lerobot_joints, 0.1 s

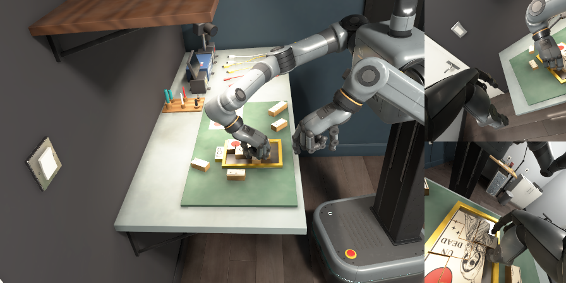R joints 79 12 -58 55 109 -100 -91, 533 89 46, -2 -1 -100, -88 48 1, 22, tips 17 19 123, 26 73 125, 6 43 71, -13 40 63. L joints 163 139 -138 143 78 -88 39, 430 338 250, -1 0 -100, -100 0 1, 46, tips 17 -4 124, 27 -89 125, 6 -43 75, -13 -40 66. Torso joints 562. Camera 701 1010 827, -2 -80 -60, -99 12 -12
{"right_j1.pos": 79.4, "right_j2.pos": 12.2, "right_j3.pos": -57.9, "right_j4.pos": 55.5, "right_j5.pos": 109.4, "right_j6.pos": -99.5, "right_j7.pos": -91.0, "right_grip.pos": 23, "right_thumb_x.pos": 16.8, "right_thumb_y.pos": 19.3, "right_thumb_z.pos": 123.4, "right_index_x.pos": 25.9, "right_index_y.pos": 73.2, "right_index_z.pos": 125.1, "right_middle_x.pos": 5.6, "right_middle_y.pos": 43.2, "right_middle_z.pos": 70.6, "right_ring_x.pos": -13.2, "right_ring_y.pos": 40.2, "right_ring_z.pos": 62.9, "left_j1.pos": 162.6, "left_j2.pos": 139.1, "left_j3.pos": -137.7, "left_j4.pos": 143.4, "left_j5.pos": 78.1, "left_j6.pos": -88.0, "left_j7.pos": 38.9, "left_grip.pos": 47, "left_thumb_x.pos": 16.5, "left_thumb_y.pos": -4.0, "left_thumb_z.pos": 123.7, "left_index_x.pos": 27.4, "left_index_y.pos": -88.7, "left_index_z.pos": 125.1, "left_middle_x.pos": 5.6, "left_middle_y.pos": -43.5, "left_middle_z.pos": 74.9, "left_ring_x.pos": -13.1, "left_ring_y.pos": -40.2, "left_ring_z.pos": 66.3, "t1.pos": 562.5}

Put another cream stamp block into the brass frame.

{"right_j1.pos": 80.0, "right_j2.pos": 16.0, "right_j3.pos": -57.4, "right_j4.pos": 61.0, "right_j5.pos": 111.9, "right_j6.pos": -99.3, "right_j7.pos": -86.7, "right_grip.pos": 24, "right_thumb_x.pos": 16.9, "right_thumb_y.pos": 18.6, "right_thumb_z.pos": 123.4, "right_index_x.pos": 25.4, "right_index_y.pos": 73.5, "right_index_z.pos": 125.1, "right_middle_x.pos": 5.6, "right_middle_y.pos": 43.7, "right_middle_z.pos": 73.5, "right_ring_x.pos": -13.2, "right_ring_y.pos": 40.2, "right_ring_z.pos": 66.3, "left_j1.pos": 162.5, "left_j2.pos": 139.2, "left_j3.pos": -137.7, "left_j4.pos": 143.6, "left_j5.pos": 77.9, "left_j6.pos": -88.0, "left_j7.pos": 38.9, "left_grip.pos": 48, "left_thumb_x.pos": 16.6, "left_thumb_y.pos": -4.1, "left_thumb_z.pos": 123.7, "left_index_x.pos": 26.8, "left_index_y.pos": -89.0, "left_index_z.pos": 125.1, "left_middle_x.pos": 5.6, "left_middle_y.pos": -44.0, "left_middle_z.pos": 74.3, "left_ring_x.pos": -13.3, "left_ring_y.pos": -40.7, "left_ring_z.pos": 65.8, "t1.pos": 563.7}
